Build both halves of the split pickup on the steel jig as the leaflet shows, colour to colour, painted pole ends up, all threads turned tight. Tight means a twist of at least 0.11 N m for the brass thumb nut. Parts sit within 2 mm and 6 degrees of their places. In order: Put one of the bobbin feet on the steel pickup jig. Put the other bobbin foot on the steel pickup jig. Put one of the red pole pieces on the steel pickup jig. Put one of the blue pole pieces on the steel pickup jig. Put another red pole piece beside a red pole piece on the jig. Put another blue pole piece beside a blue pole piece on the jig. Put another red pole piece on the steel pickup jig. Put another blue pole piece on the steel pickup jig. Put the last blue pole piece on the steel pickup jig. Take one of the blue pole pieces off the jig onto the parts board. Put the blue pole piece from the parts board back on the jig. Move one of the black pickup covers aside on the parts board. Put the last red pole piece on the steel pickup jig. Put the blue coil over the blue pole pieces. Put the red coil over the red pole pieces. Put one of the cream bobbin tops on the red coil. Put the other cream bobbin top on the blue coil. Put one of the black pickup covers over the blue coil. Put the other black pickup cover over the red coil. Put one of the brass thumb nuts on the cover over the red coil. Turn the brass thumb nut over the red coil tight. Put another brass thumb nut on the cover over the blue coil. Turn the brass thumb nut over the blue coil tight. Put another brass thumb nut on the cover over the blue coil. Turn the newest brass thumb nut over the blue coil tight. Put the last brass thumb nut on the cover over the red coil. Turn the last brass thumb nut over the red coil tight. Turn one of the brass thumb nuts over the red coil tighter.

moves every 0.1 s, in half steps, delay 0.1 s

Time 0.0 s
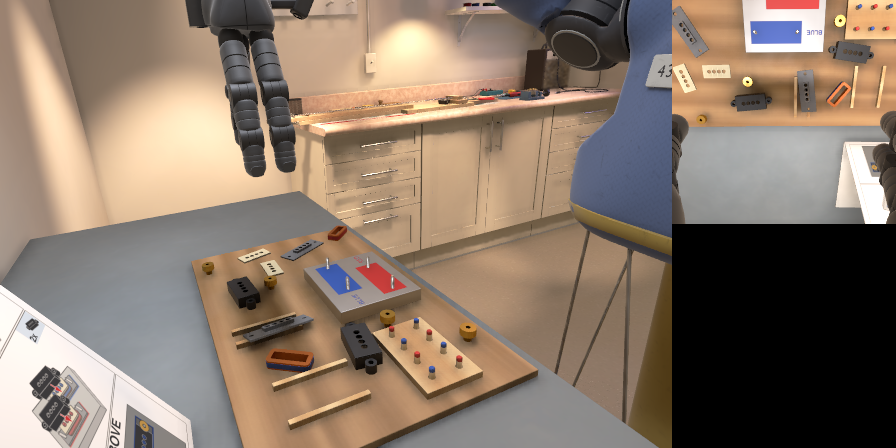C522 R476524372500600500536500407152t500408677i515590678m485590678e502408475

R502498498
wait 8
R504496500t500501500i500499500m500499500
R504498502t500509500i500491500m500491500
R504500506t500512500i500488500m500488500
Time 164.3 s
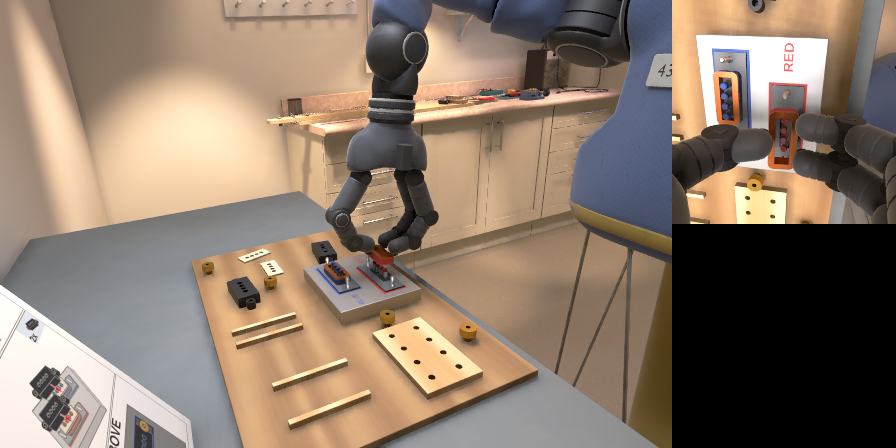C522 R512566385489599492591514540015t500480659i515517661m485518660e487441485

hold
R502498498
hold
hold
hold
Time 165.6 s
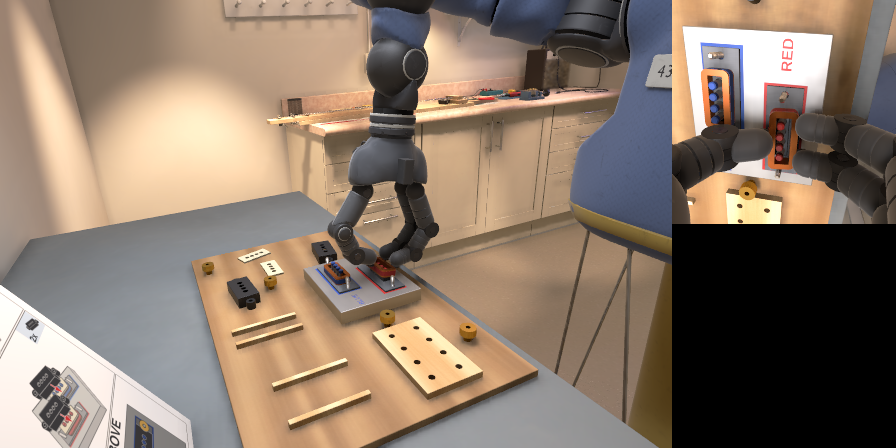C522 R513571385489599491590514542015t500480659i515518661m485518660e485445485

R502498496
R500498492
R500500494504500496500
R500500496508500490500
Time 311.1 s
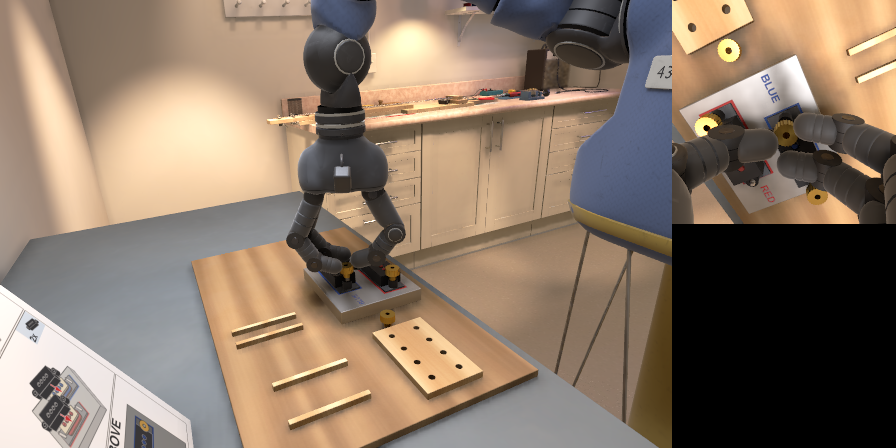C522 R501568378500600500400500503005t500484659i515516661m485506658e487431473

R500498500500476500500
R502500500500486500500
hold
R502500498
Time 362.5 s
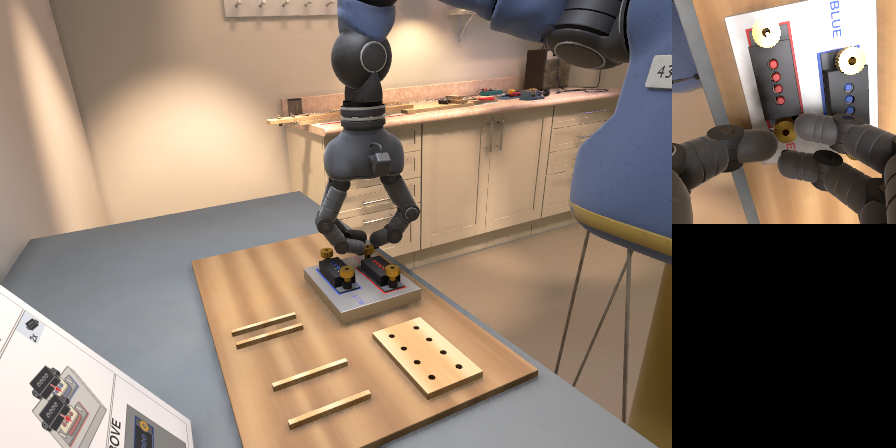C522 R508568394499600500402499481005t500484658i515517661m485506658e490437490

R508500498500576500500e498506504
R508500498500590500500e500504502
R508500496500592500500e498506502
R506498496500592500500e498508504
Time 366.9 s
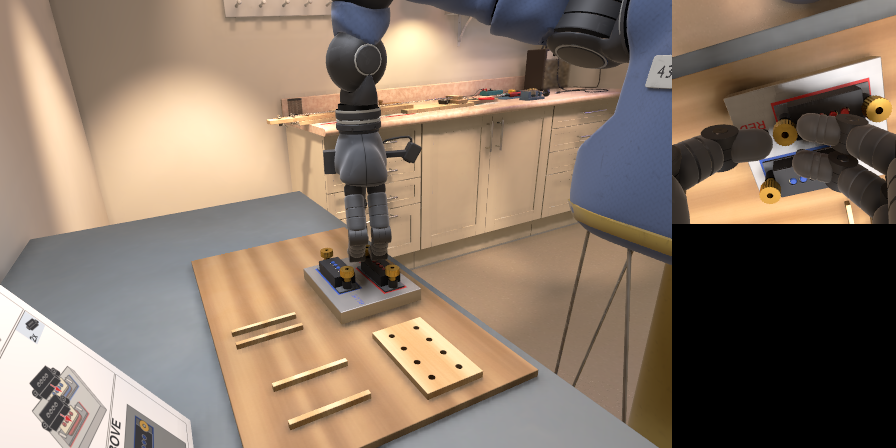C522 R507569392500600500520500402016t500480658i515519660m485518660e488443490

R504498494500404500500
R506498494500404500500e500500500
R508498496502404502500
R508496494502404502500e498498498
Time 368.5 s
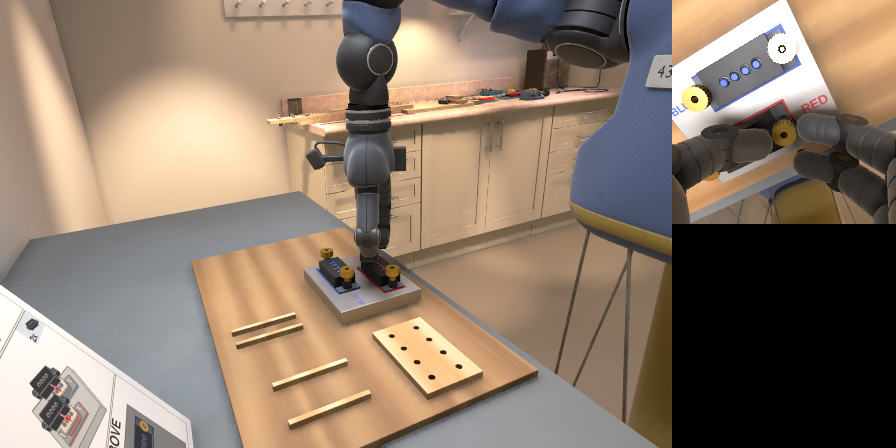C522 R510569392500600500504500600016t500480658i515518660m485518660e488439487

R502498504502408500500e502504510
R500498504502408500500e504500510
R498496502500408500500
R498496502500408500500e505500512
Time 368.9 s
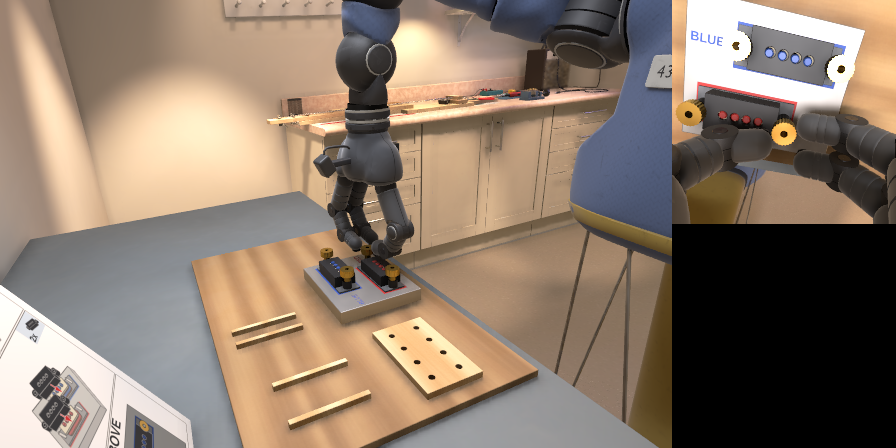C522 R510569393500600500438500578016t500480658i515518660m485518660e489438488

R498498502502408500500
R498498500502406500500
R498500500500408500500e502506510
R498500500500416500500t500505500i500495500m500495500
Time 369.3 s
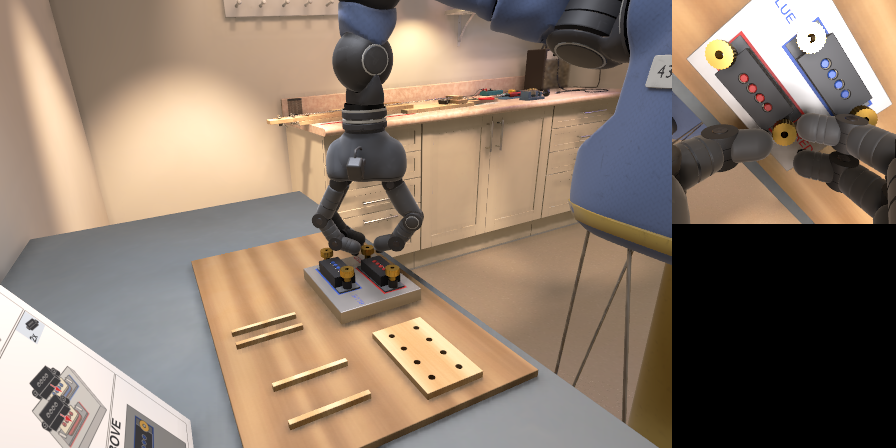C522 R509569394500600500402500518016t500480658i515518660m485518660e489438489

R500500500500450500500
Ri500495500m500495500
Rt500498500i500500499m500495500
R502500498m500495500
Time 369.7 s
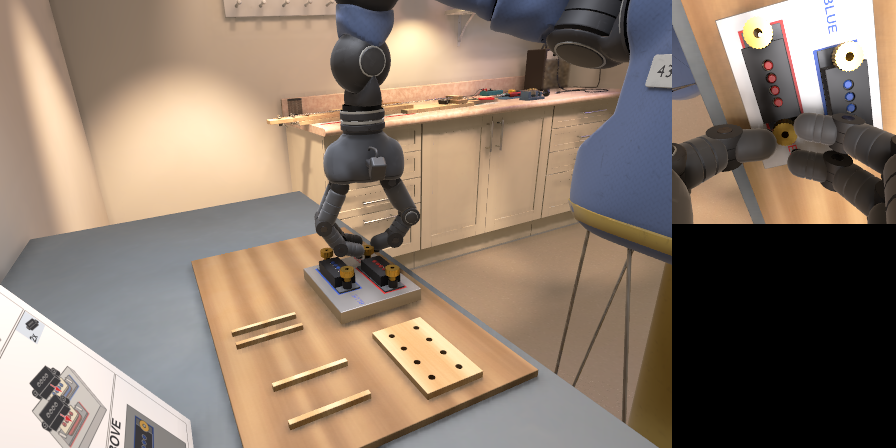C522 R508570394500600500401500487010t500483659i515517661m485513660e489438490

Rm500495500
Rt500501500i500499500m500500499
R504498498500508502500t500503499i500497499m500500499
R506498498500544502500t500505498i500496499m500499499e502498504
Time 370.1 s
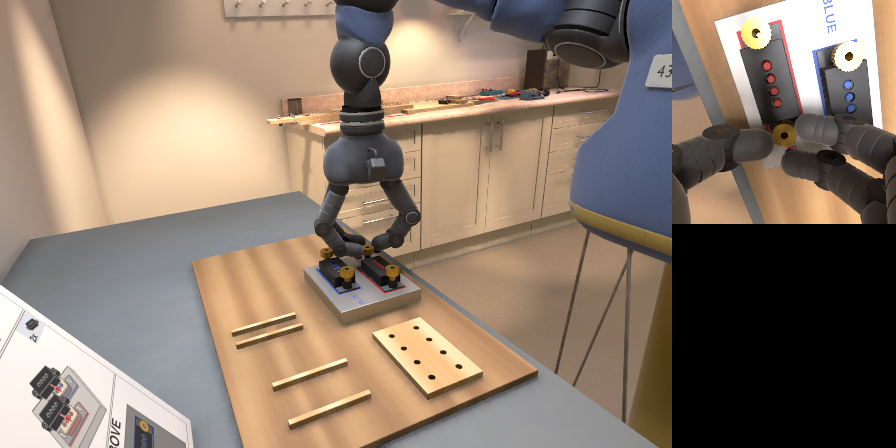C522 R508570394500600500401500489010t500481659i515517660m485509659e489439489

R506498498500578500500t500505497i500495498m500498499
R508496498500590500500m500498499
R508498496500592500500t500505497i500495497m500498498e498506504
R506498494498594500500t500506497i500494497m500497498e500502502
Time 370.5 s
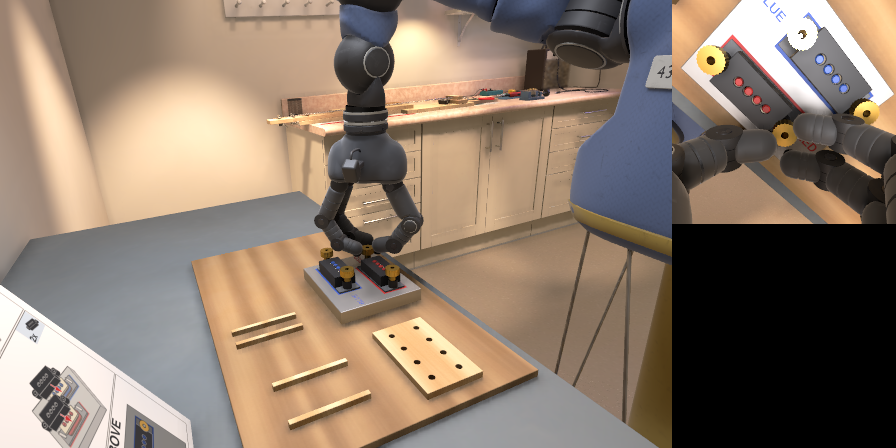C522 R509570394499600500410499544006t500483658i515516660m485508658e489439489

R506496494498592500500t500507497i500493497
R506496494500592500500t500508496m500497499
R504498494500594500500t500508495i500491496m500497499e498506500
R502498494500592500500
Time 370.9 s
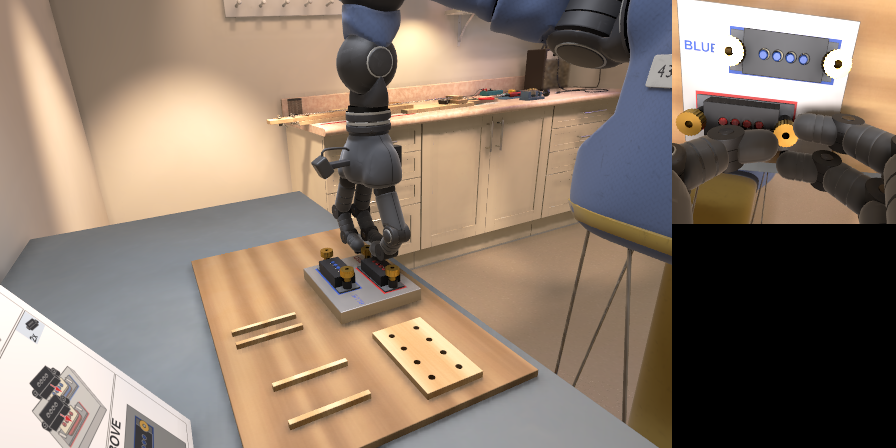C522 R510570392500600500461500592003t500484658i515516660m485505657e488439488

R502496496500592502500t500510495i500489495m500497499e498506502
R502496496500594502500e498504504
R500496496498594500500
R500498496498592500500e500506508
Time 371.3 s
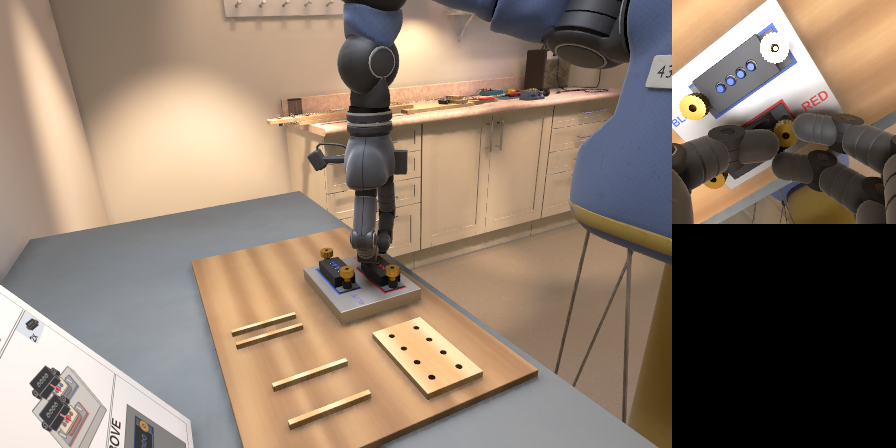C522 R510570391499600500539500592001t500485658i515516660m485502655e488440487

R500498496500592500500
R498496496500592500500e500504504
R498496498498594500500
R498496498498596502500e500510510
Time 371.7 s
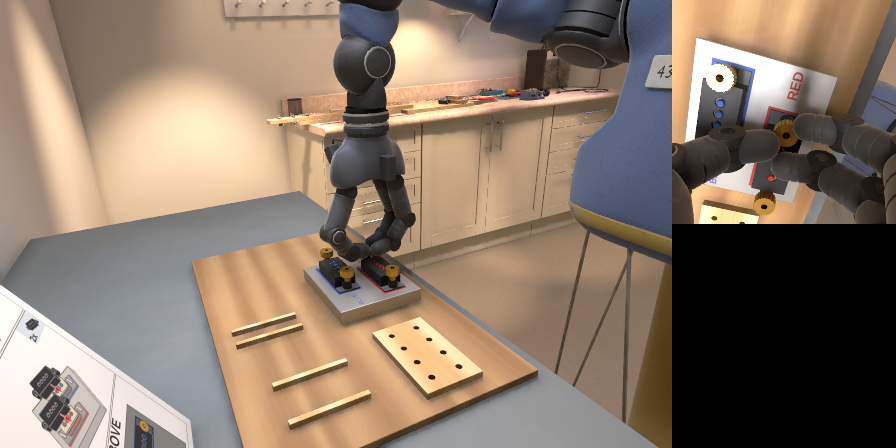C522 R509570390500600500585500552001t500485658i515516660m485501655e487440486

R498498500500598500500
R498498500500598500500e500506508
R498496502500596500500
R500496502500596502500e499508512
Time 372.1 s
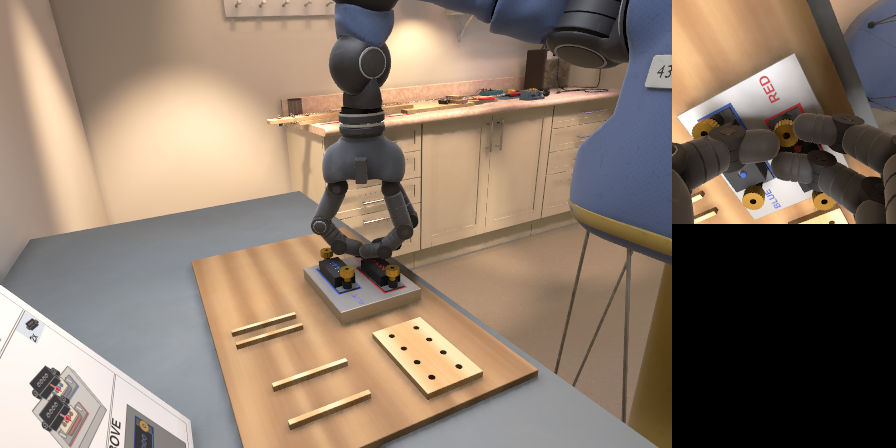C522 R508570390500600500598500480001t500485658i515516660m485501655e487441486

R500498502500598502500
R500498502500596500500e499510514
R500496504498596500500e505504514
R502496504500596502500
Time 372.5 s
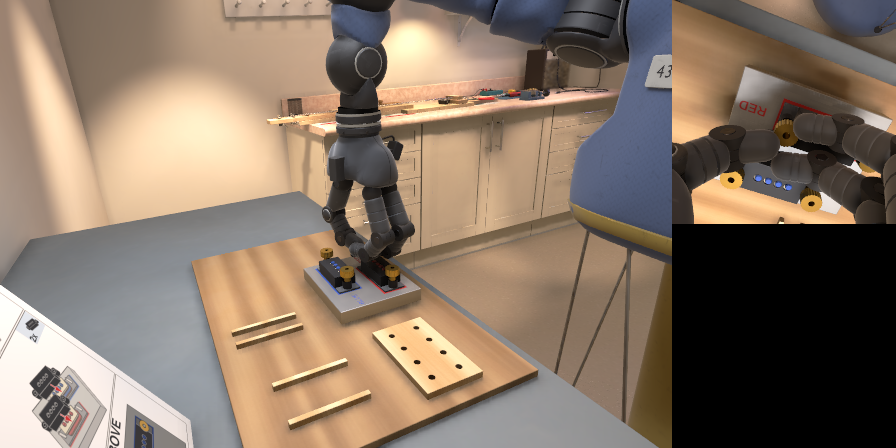C522 R507570391500600500559500419001t500485658i515516660m485501655e487442488

R502496504500594500500
R502498502498592500500e503508516
R504496502500592502500
R504496502500594500500
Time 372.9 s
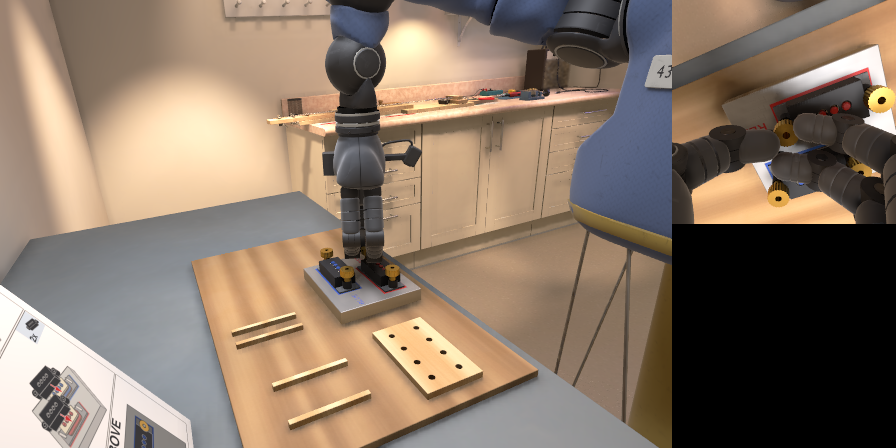C522 R507570392499600500491500400001t500485658i515516660m485501655e487443490

R504498502500594500500e499512514
R506496502500592500500
R506496500500586500500t500507496i500491496e502504510
R504496500498554500500t500502499i500497499
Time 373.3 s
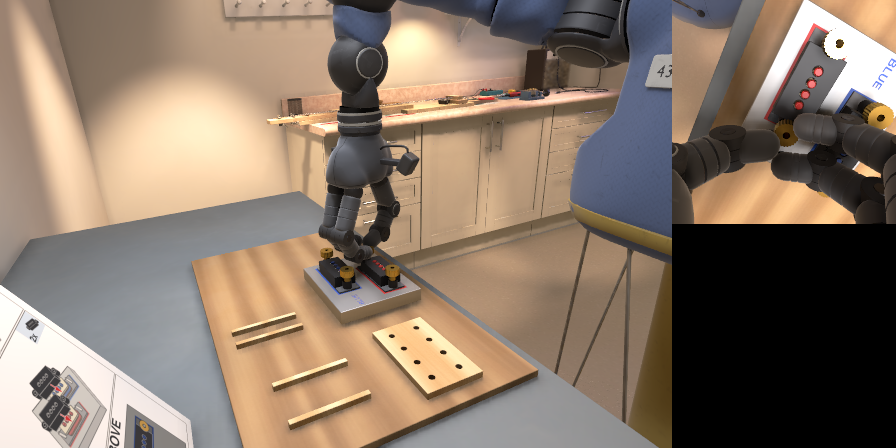C522 R507570393500600500428500430001t500485658i515516660m485501655e487445491

R502494498500518502500t500499500i500501500m500501500
Rt500498500i500502500m500502500
R502494496500492500500t500497499i500503499m500504500
R500494496500460500500t500497499i500504499m500505500
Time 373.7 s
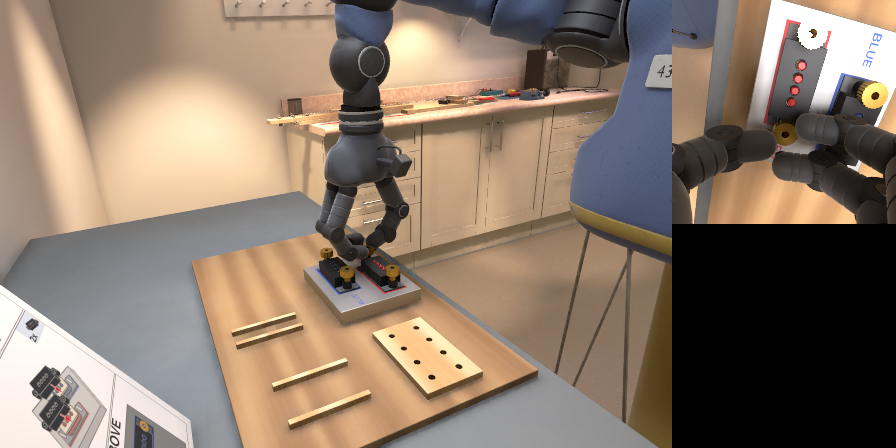C522 R508570393499600500419499442005t500483659i515518661m485503655e487444491

R498496496502426500500t500496500m500512503e500500504
R498498496502410500500t500498500i500499500m500512503
R500496494502408500500m500510503e500498502
R502496494500406500500t500501500m500505502e504494500
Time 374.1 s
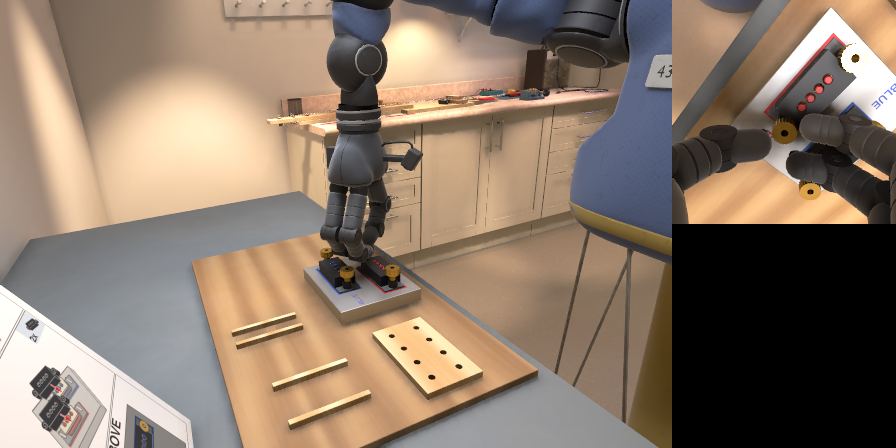C522 R507569393499600500462500408016t500479658i515520660m485514658e487444490

R502498492500406500500m500503502
R504498494502408500500
R504498494502408500500e500496498
R504498494500406500500
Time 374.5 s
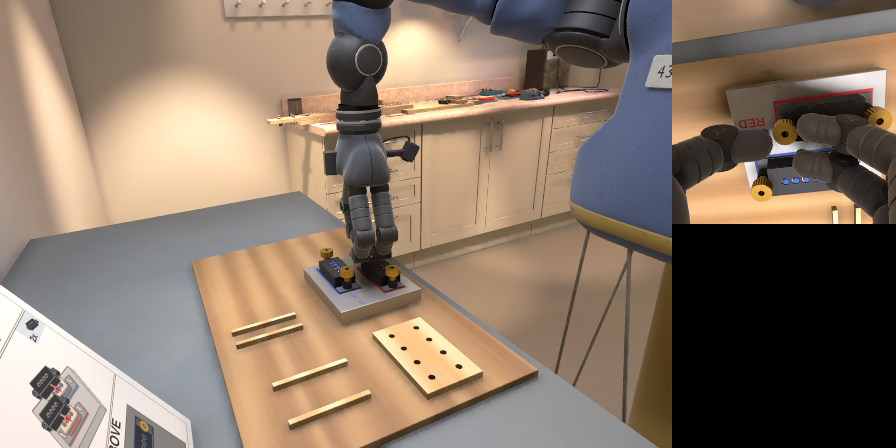C522 R507569392499600500532500405016t500480658i515519660m485518660e487443489

R506496494502404500500
R506496494502404500500e498498496
R506498494500402500500
R508498496500402500500e502498502
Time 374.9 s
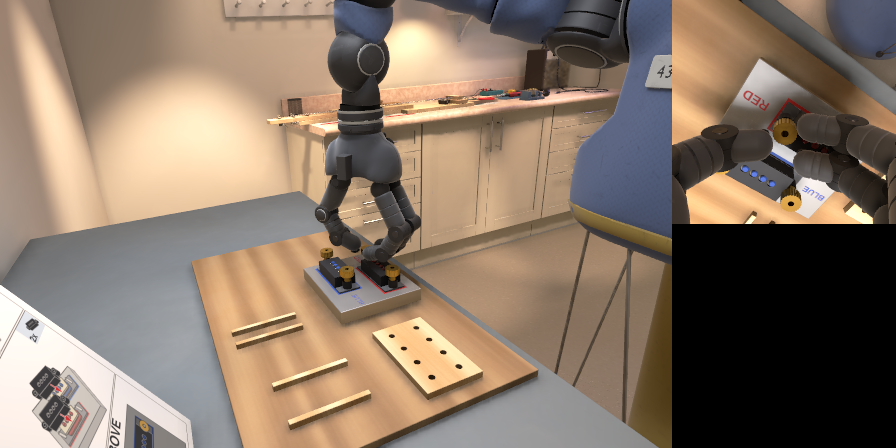C522 R507569390500600500587500451016t500480658i515519660m485518660e487441487

R510498498502404500500e500498500
R508496498502406500500e500500502
R508498500500408500500e504498506
R508498500500408500500e504498508
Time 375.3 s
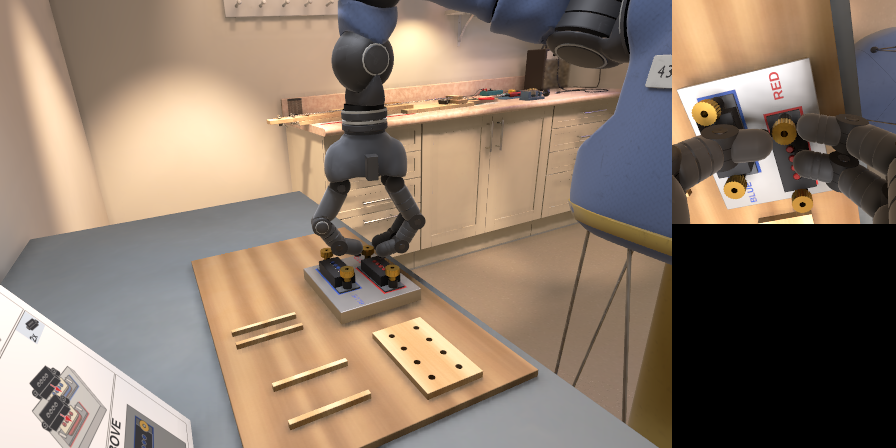C522 R509569390500600500597500523016t500480658i515519660m485518660e487440486

R506498502500408500500e504502508
R506498502500408500500
R506496502500406500500
R506498504502408500500e502500508
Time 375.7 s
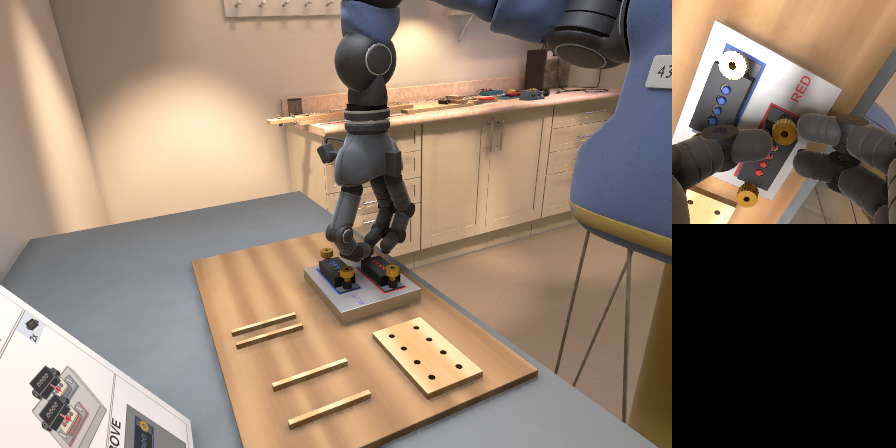C522 R510569391500600500559500581016t500480658i515519660m485518660e488440487

R504498504502408502500
R504496504500408500500e506500510
R504498504500408500500
R502498504500408500500e503502512
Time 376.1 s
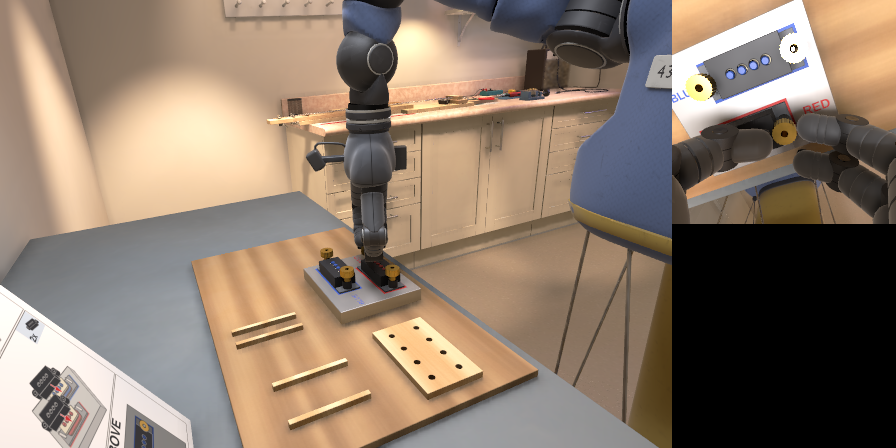C522 R510569392500600500492500600016t500480658i515519660m485518660e488439487

R500498504502406500500
R498496504502408500500
R498498502500408500500e505502512
R498498502500408500500
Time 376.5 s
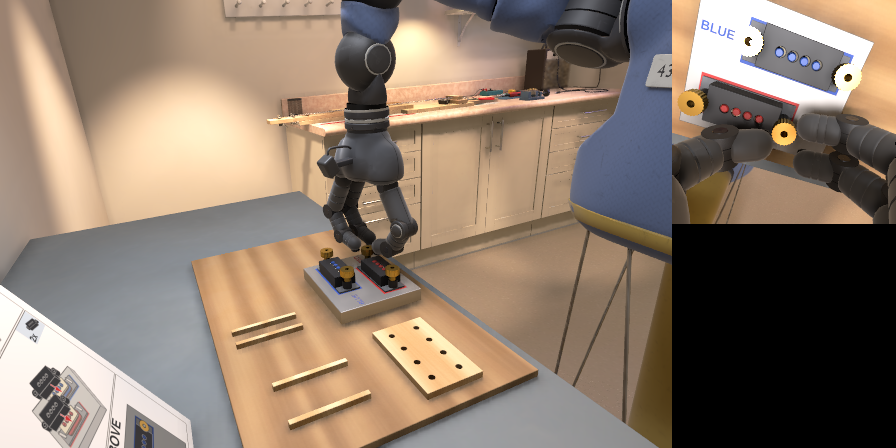C522 R510569393500600500428500570016t500480658i515519660m485518660e489439488

R498498502502408500500
R498498500502406500500e500504508
R498500500500410500500t500502500i500498500m500498500
R500500498500440500500t500505500i500495500m500495500e502502508
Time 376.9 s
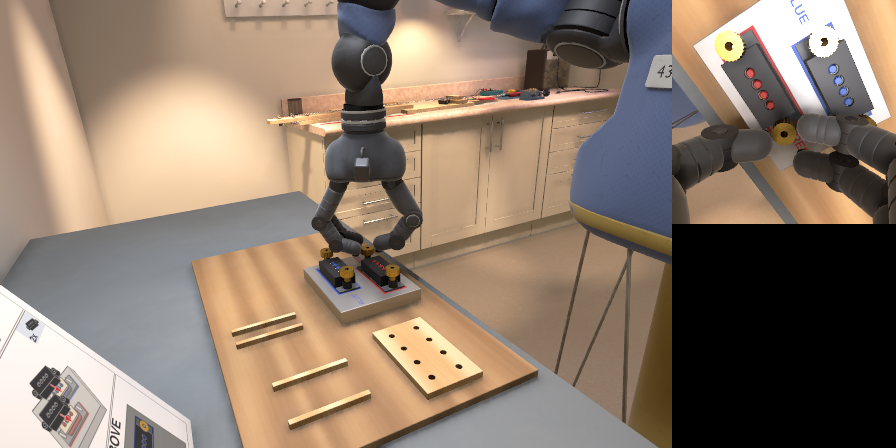C522 R508570394500600500400500498015t500480658i515518660m485518660e489439489

R500500498500478500500
R502498498t500499500i500501500m500495500
R502498498500500502500i500501500m500495500
Rm500495500
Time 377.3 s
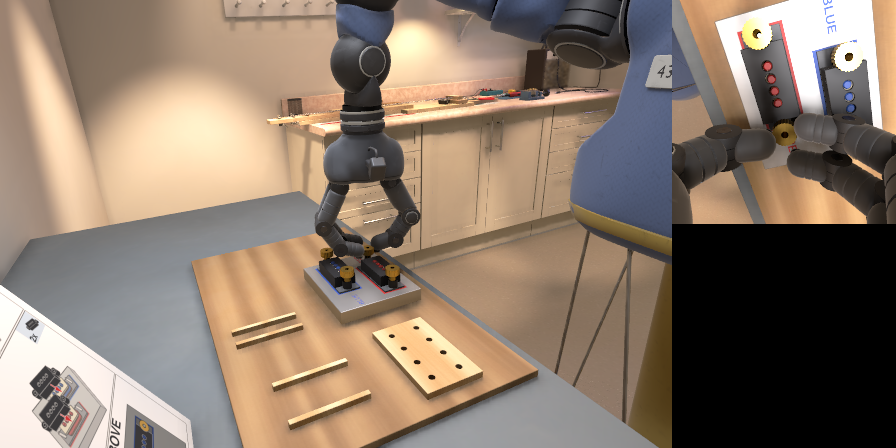C522 R508570394500600500401500488011t500482658i515517660m485513660e489438489

Rm500495500
R502498500500502500500t500503499i500497499m500499499
R504498500500532500500t500505498i500495498m500499498
R508498498500570500500i500496498e498506504
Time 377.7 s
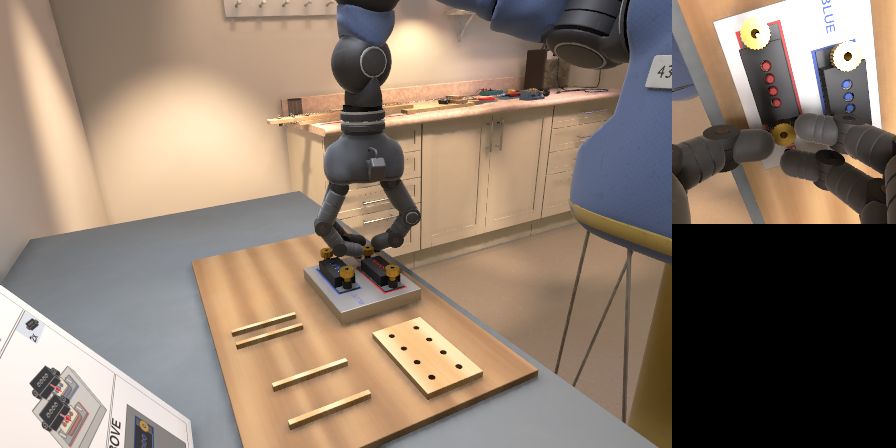C522 R508570394499600500400499492008t500482658i515516660m485508660e489438489

R508498496500588500500t500505498i500496498m500498499e498504504
R506498496500592500500t500506497i500495497m500498499e498506504
R506498496498594500500t500507497i500494497m500497499
R506498494498594500500t500508496i500493496m500497498e500508504
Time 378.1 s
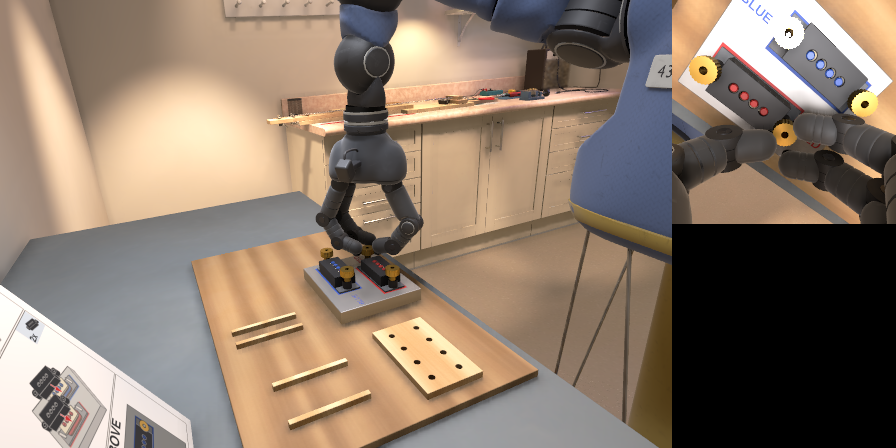C522 R510570393500600500416500555006t500483658i515516660m485507658e489439489

R504498496500592500500t500508495i500492496m500497498
R502498494500592500500t500508495e498504498
R502498494500592502500t500511495i500489495m500497499
R502498496500594502500e498506502
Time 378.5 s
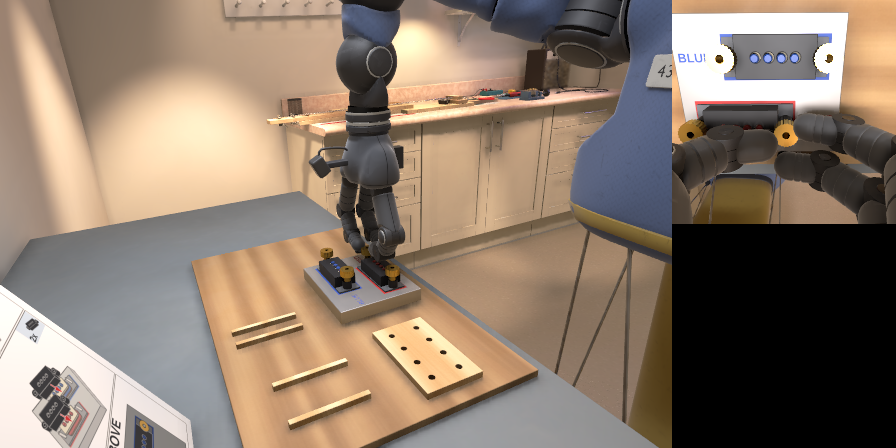C522 R510570392500600500473500596003t500484658i515516660m485504656e488439488

R500498496500594500500
R500498498500592500500m500499500e498506504
R500498498500592500500
R500498498500594500500e500506504
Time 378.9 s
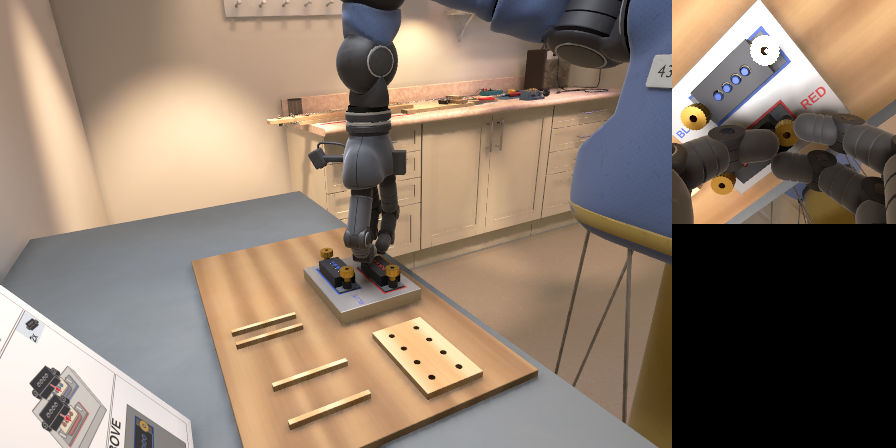C522 R510570391499600500542500591002t500485658i515516661m485501656e488440487

R500498498500594500500
R500498500500592500500e500506506
R500498500500592500500
R500498500500594500500
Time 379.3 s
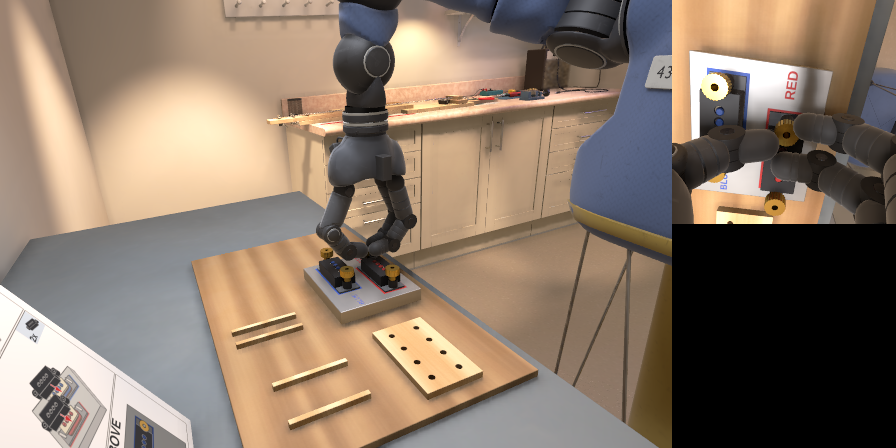C522 R509570390499600500591501541002t500485658i515516661m485501656e488440486

R500498500500596500500e498512508
R500498500500596500500e500504508
R500498502500596500500
R500498502500596500500e499510512
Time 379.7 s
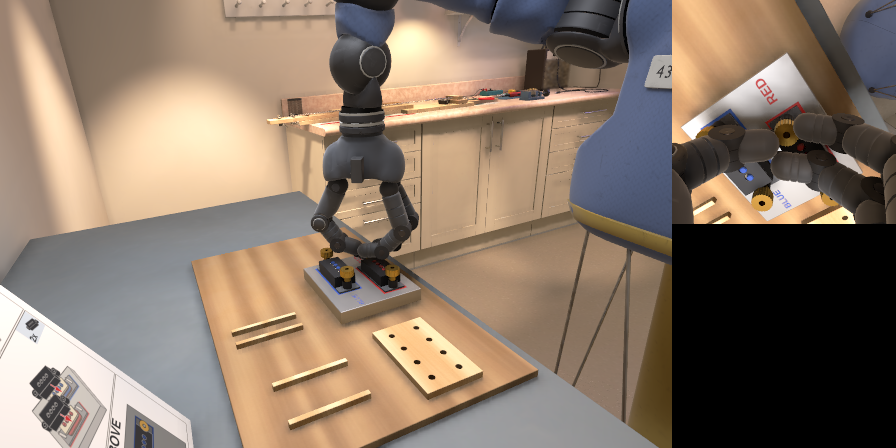C522 R508570390499600500595501470002t500485658i515516661m485501656e487441486

R500498502498598500500
R502498502498596500500e501510514
R502498502500596500500
R502498502500596500500e502506510
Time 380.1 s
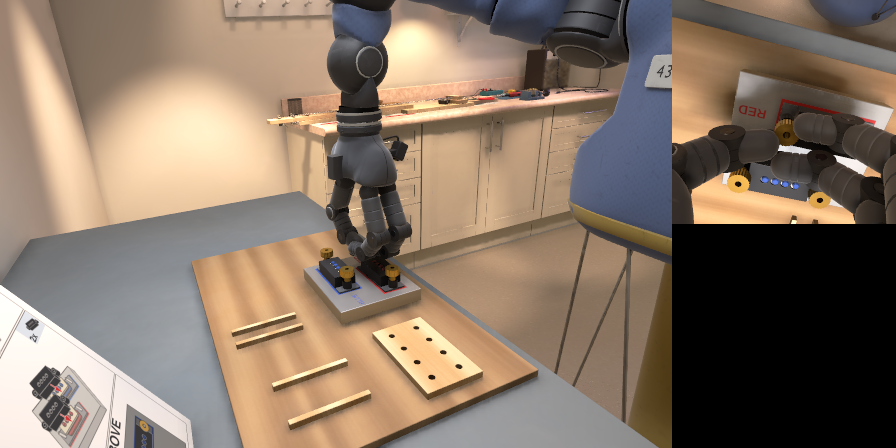C522 R507570391499600500550500413002t500485658i515516661m485501656e487442488

R504498502498594500500
R504498502498592500500e501512516
R504498502498592500500
R504498502500592500500e501508512
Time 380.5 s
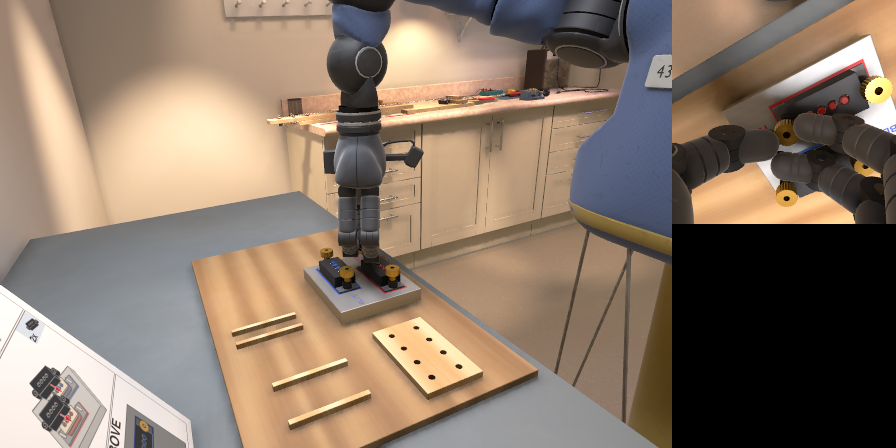C522 R507570393499600500480500402002t500485658i515516661m485501656e487443490

R504498500500592500500
R504498500498594500500e503506514
R504498500498568500500t500505498i500495498
R502496498500530500500t500499500i500500501
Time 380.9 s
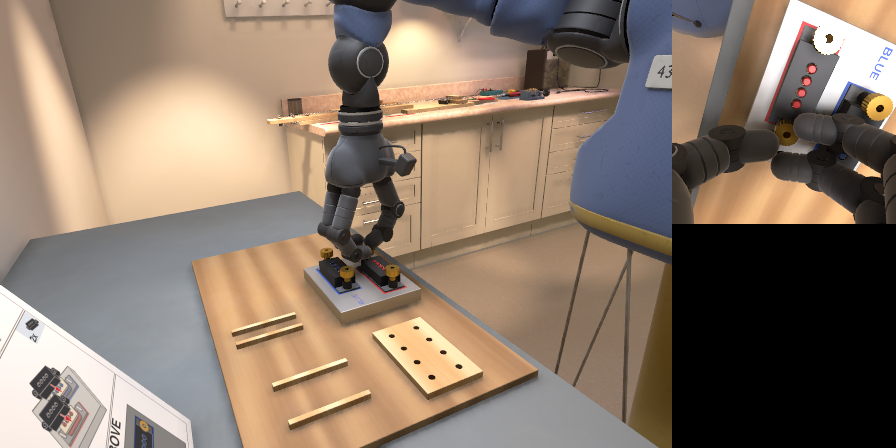C522 R508570394500600500423500437002t500485658i515516661m485501656e488444491

Rt500498500i500502500m500502500
R500496498t500497499i500503499m500503500
R502496498500474502500t500497499i500504499m500505500
R500494496500436500500t500496500i500504500m500512502
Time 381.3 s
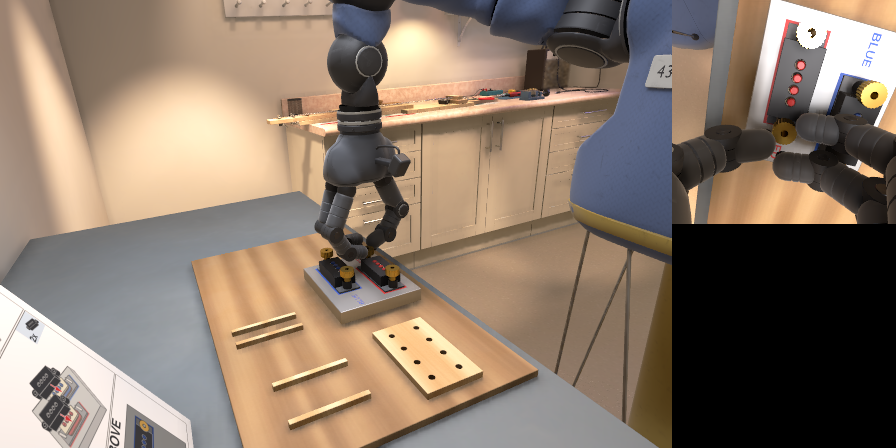C522 R507570393500600500420500440007t500482658i515518661m485503656e488444491

R500496494500414500500t500498500i500501500m500512503e502500504
R500498494500408500500i500498499m500510503
R500498494502406500500t500501500m500506502
R500498494502408500500i500498500m500503502e500498498
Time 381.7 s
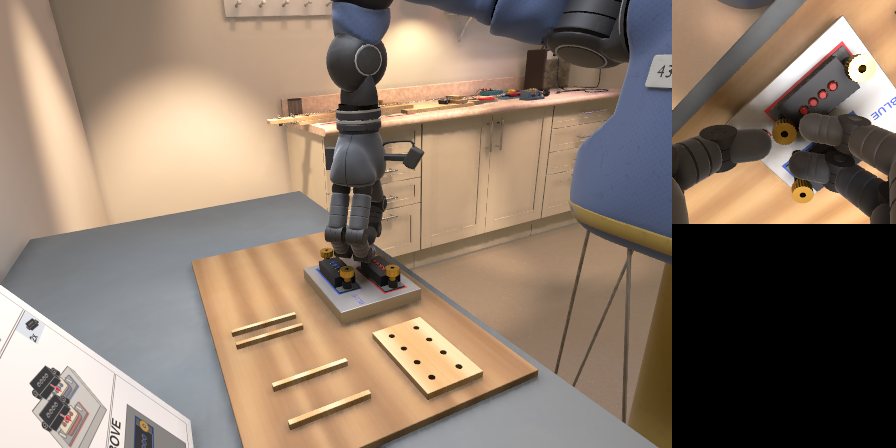C522 R507569392500600500472500404016t500479658i515520660m485516658e488443490

R502496494500408500500m500502501
R504496494500408500500m500501501e502496500
R506498494500406500500
R506498494502404500500
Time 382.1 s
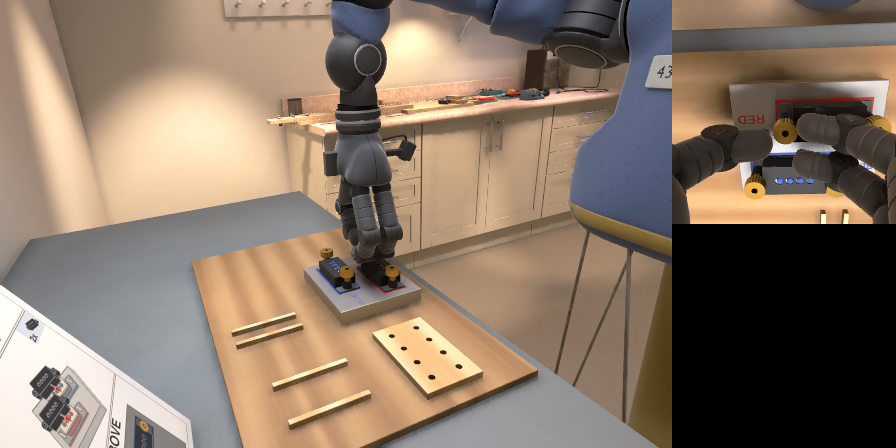C522 R507569391500600500542500409016t500480658i515518660m485518660e488442489

R506498494502402500500e498500498
R506498494500404500500
R508498496500404500500e502496502
R508498498500404500500e504492500
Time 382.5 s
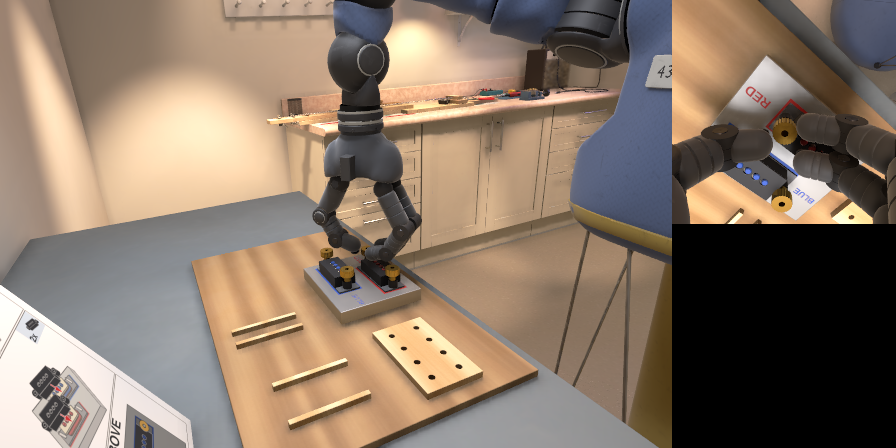C522 R508569390500600500595500470016t500480658i515518660m485518660e487441487

R508496498500404502500
R508496498500406502500
R508498500502408500500e500502504
R506498502502408500500e502498504
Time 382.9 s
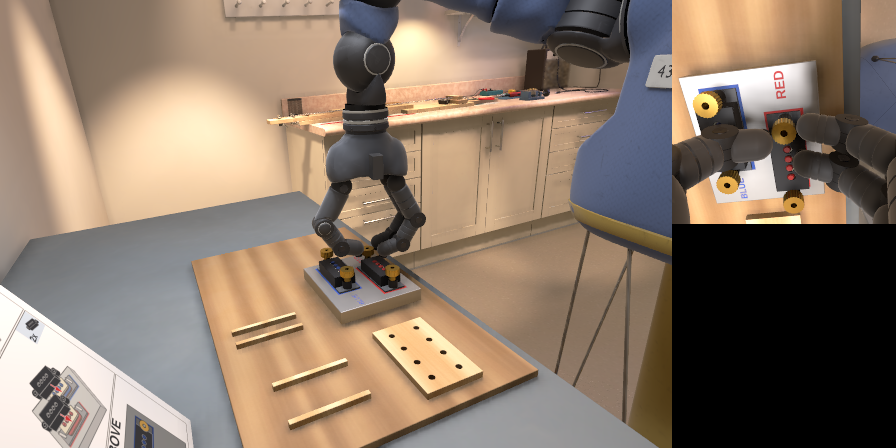C522 R509569390499600500594501533016t500480658i515518660m485518660e487440487

R506496502500408500500
R506496502500408500500e504502510
R506498504502406500500
R506498502502408500500e502500508
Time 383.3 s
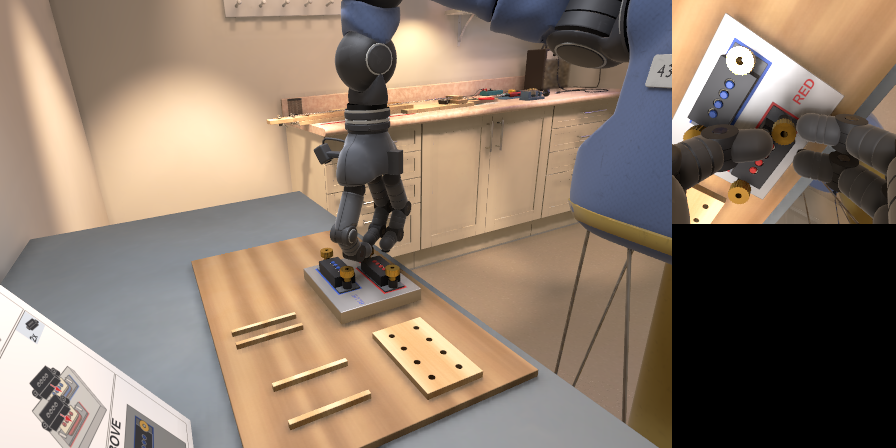C522 R510569391500600500550500587016t500480658i515518660m485518660e488439487

R504498504500408500500
R502498504500408500500e505502514
R502498504500408500500
R502498504502408500500e502500510
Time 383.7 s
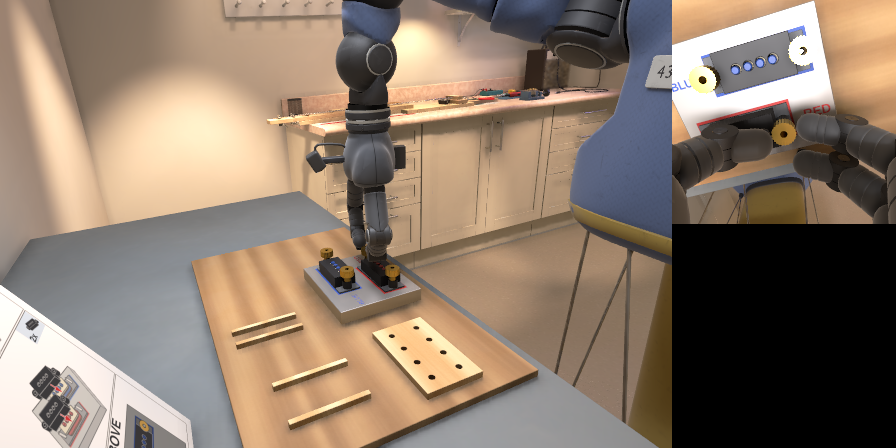C522 R510569392500600500481500598016t500480658i515518660m485518660e489439488

R500498504502406500500
R500496502500406500500e504504510
R498498502500408500500
R498498504500408500500e506500510
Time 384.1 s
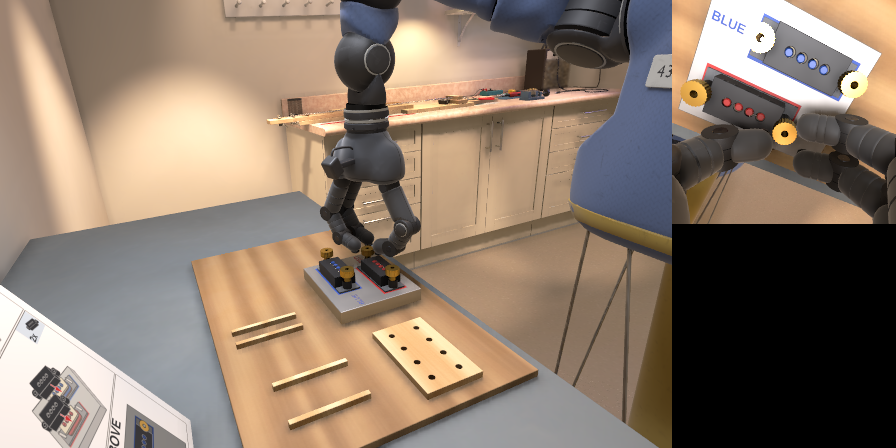C522 R510569393500600500421500562016t500480658i515518660m485518660e489439489

R498498502502408500500
R498498498500408502500
R498500498500424500500t500505500i500495500m500495500e502506508
R500500500500462500500
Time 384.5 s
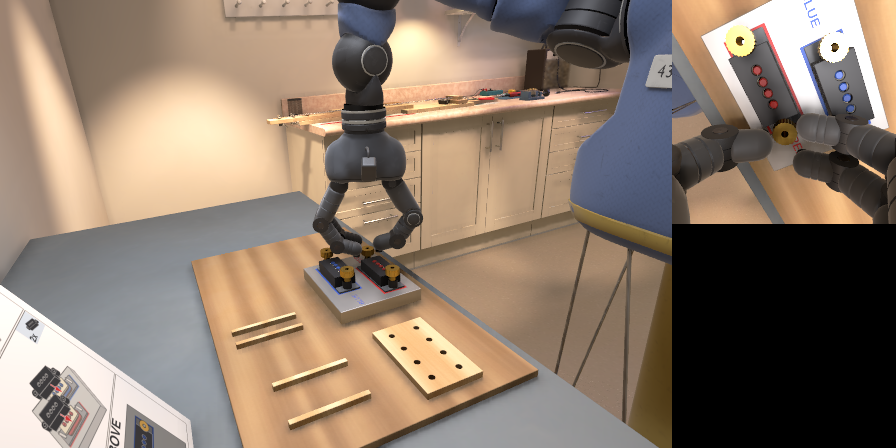C522 R509570394499600500400499497015t500480658i515518660m485518660e489439489

R502500498i500495500m500495500
Rt500499500i500500499m500495500
Rt500498500m500495500
Rm500495500
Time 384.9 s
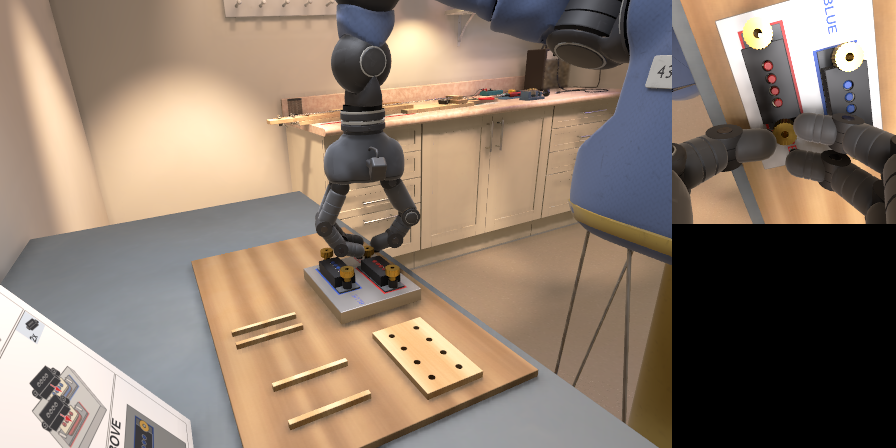C522 R508570394500600500401500487009t500482659i515517661m485512660e490438490

Rt500502499i500498499m500499499
Rt500507497i500495498m500498498
R502498498500504500500t500510494i500491496m500495496
R504496498500536500500t500513492i500488494m500492494
